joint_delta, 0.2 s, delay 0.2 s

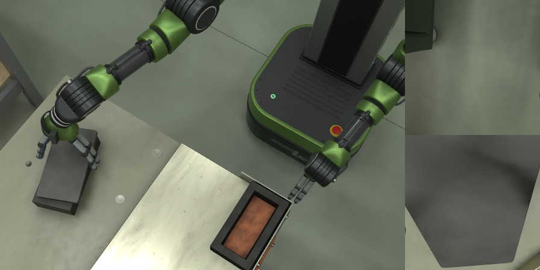R joints 13 61 33 -25 -57 -113, 854 -411 743, 31 15 -94, -40 91 1, 126, tips 0 -75 146, 12 74 147, -12 74 147. L joints -9 6 71 12 -107 8, 443 127 405, 15 -13 -98, -99 -3 -15, 126, tips 0 75 145, 12 -74 147, -12 -74 147. Torso joints 375. Camera 1055 152 1961, -33 -23 -91, -54 84 -1

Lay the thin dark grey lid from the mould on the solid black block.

R512465696539355418500t500500500i500500500m500499500
